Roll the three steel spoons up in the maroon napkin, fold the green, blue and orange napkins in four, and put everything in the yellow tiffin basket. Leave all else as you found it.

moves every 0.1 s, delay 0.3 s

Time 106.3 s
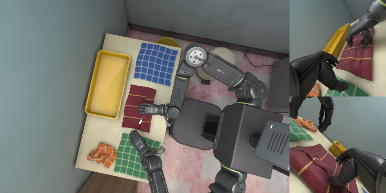C585 R497739248458591502410458504044t512511605i518567605m503568605r489568602l477569592e554672311 L490728214491599511564514424057t512496604i518426606m504427605r490426602l477426592e534667123

R498496501
R498495501
R497495501
R497495502
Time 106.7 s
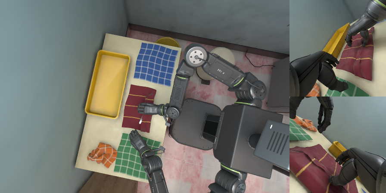C585 R496739248458591502409458504044t512511605i518567605m503568605r489568602l477569592e554672311 L490729214491599511564514424057t512496604i518426606m504427605r490426602l477426592e534667123

R497495502
R497495501
R498495501
R498496500
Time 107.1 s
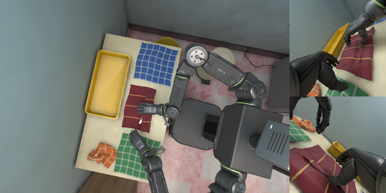C585 R495737249458591502410458504044t512511605i518567605m503568605r489568602l477569592e554671311 L490728214491599511564514424057t512496604i518426606m504427605r490426602l477426592e534667123

R499497501
hold
hold
R501499500
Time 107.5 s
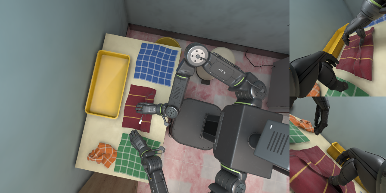C585 R494736249458591502410458504044t512511605i518567605m503568605r489568602l477569592e554670311 L490728214491599511564514424057t512496604i518426606m504427605r490426602l477426592e534667123

hold
R501499500
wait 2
R502501502500501498500t500507500i500494500m500495500r500494500l500495500
R504503502500502496500t500513500i500489500m500489500r500489500l500489500
R506505504500502493500t500512500i500488500m500488500r500488500l500488500
R508506504499503491500t500503500i500498500m500499500r500495500l500494500
R508507505499503490500t501510497i500495498m500498499r500495500l500495500
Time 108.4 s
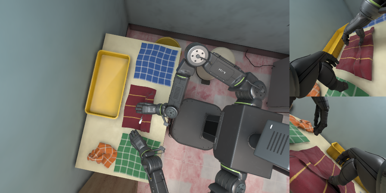C585 R494736249458591502409458504041t513512605i518566605m503567605r489567602l477568592e554670311 L490728214491599511564514424057t512496604i518426606m504427605r490426602l477426592e534667123

R507507504499504489500t500501500i500499500m500499500r500498500l500498500
R505506503499503490500t501507498i500495499m500496499r500495500l500495500
R504505502499503491500t501511496i500492498m500495499l500497500
R503503501499502493500t500498501i500500501m500499501r500501500l500501500
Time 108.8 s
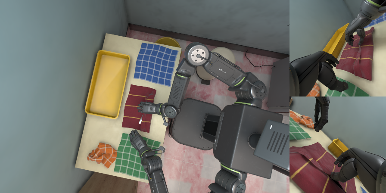C585 R496738250466594502406466508021t513524604i518557605m503559605r489556602l477557592e554669311 L490728214491599511564514424057t512496604i518426606m504427605r490426602l477426592e534667123

R502502501500501495500t499498501i500501501m500500501r500499500l500499500
R501501501500501497500t500505499i500498500m500498500r500498500l500498500
Rt500496501i500502500m500499500r500502500l500502500
hold
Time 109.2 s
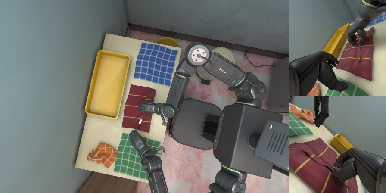C585 R497740251476597503403476511007t514532602i518550604m503554605r489552602l477554592e554669311 L490728214491599511564514424057t512496604i518426606m504427605r490426602l477426592e534667123

Rt499493502m500501500
hold
hold
R502490500t500494500i500505500m500506500r500505500l500506500
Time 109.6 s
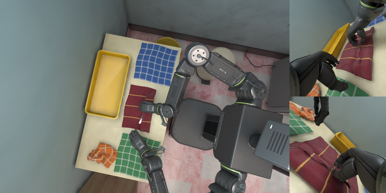C585 R498741251479598503403479512013t513528604i518553605m503553605r489554602l477555592e554668311 L490728214491599511564514424057t512496604i518426606m504427605r490426602l477426592e534667123

R502480501500499500500t500489500i500511500m500511500r500509500l500511500
R503468507500498499500t500489500m500510500r500510500l500510500
R504461514499496499500
R506458523499494498500
R507459530499492498500m500501500e534473530
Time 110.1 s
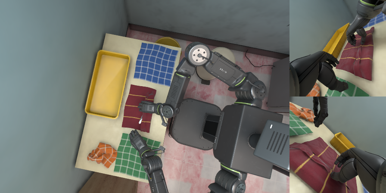C585 R498738251479598503403479512027t512520605i518559605m503559605r489559602l477562592e555667311 L490729214491599511564514424057t512496604i518426606m504427605r490426602l477426592e534667123

R508461535500490497500
R508464538500489496500
R508466540500489496500
R507469542500490496500
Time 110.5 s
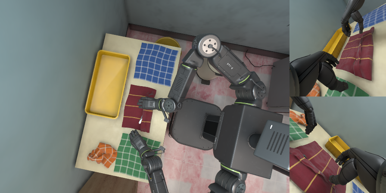C585 R499726257481598501402481506040t512513605i518565605m503565605r489566602l477567592e563659318 L490729214491599511564514424057t512496604i518426606m504427605r490426602l477426592e534667123

R507472545500490497500
R506475546500490497500
R505479548501490497500
R505482548501490497500
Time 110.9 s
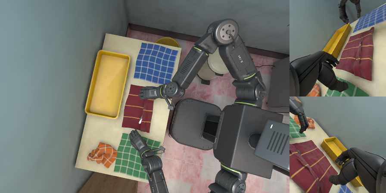C585 R501715269485599499401485494040t512513605i518565605m503566605r489566602l477567592e576653329 L490728214491599511564514424057t512496604i518426606m504427605r490426602l477426592e534667123

R504484544501491498500e527505515
R503487539501492498500
R503489531501493498500
R502493523
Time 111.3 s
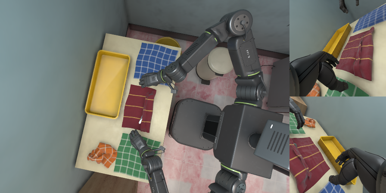C585 R503708285489599498402488483040t512513605i518565605m503566605r489566602l477567592e589654337 L490728214491599511564514424057t512496604i518426606m504427605r490426602l477426592e534667123

R502495514500497499500
hold
R501499502500499500500
hold
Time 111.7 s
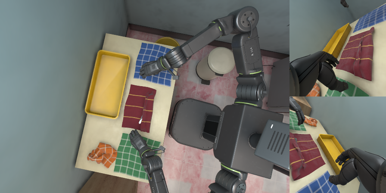C585 R504704295491600497403490476040t512513605i518565605m503566605r489566602l477567592e595656340 L490728214491599511564514424057t512496604i518426606m504427605r490426602l477426592e534667123

hold
hold
R501499499
R502499496497501499500
